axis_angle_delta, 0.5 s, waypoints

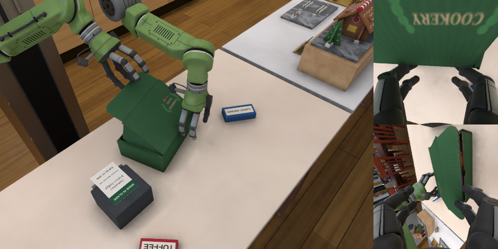R 436 32 1038, 72 7 -69, -70 12 -71, 94, tips 19 -51 146, 18 60 144, -18 49 146, -18 -51 147. L 613 88 877, 1 -8 -100, -9 99 -8, 72, tips 18 44 147, 18 -44 147, -18 -43 147, -18 44 147. Base. Camera 920 -455 1570, -35 57 -74, 85 52 -1

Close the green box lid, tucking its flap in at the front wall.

right position: 1.8 -0.4 -5.3; rotation: 0.48 0.59 -0.65 7.3; gripper: 8.0; thumb: 0.0 0.0 0.0; index: 0.0 -2.2 0.3; middle: 0.0 0.8 0.0; ring: 0.0 0.0 0.0
left position: -0.3 -0.1 -0.1; rotation: -0.15 0.96 -0.25 0.4; gripper: 7.3; thumb: 0.0 0.0 -0.1; index: 0.0 -0.1 -0.1; middle: 0.0 0.0 0.0; ring: 0.0 0.0 0.0
base: 0.0 0.0 0.0
